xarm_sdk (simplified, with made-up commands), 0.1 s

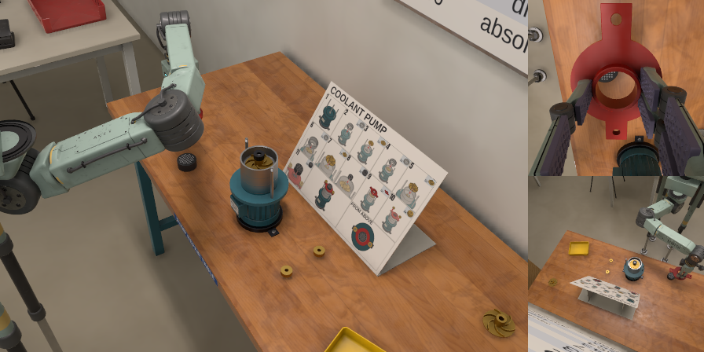R 651 253 930, 0 0 -100, 99 12 0, 46. Base. Camera 390 -959 1809, 28 68 -68, 93 -38 0
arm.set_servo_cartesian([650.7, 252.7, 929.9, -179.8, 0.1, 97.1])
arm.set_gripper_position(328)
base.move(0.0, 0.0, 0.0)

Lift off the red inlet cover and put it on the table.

arm.set_servo_cartesian([636.7, 292.1, 900.1, -180.0, -0.2, 97.1])
arm.set_gripper_position(262)
base.move(0.0, 0.1, 0.0)
